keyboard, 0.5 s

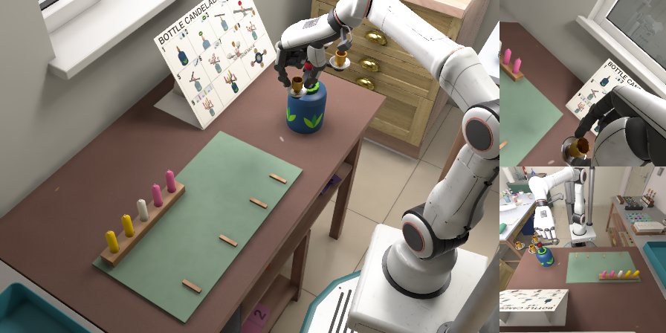R 130 907 1092, 0 100 0, -93 0 38, 15, tips 15 41 176, 29 92 178, 9 63 98, -14 59 88, -31 57 80. Camera 1934, 1 75 66, 100 -1 0

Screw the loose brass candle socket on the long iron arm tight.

> x15 thumb 5 20 -2 index -1 -20 -4
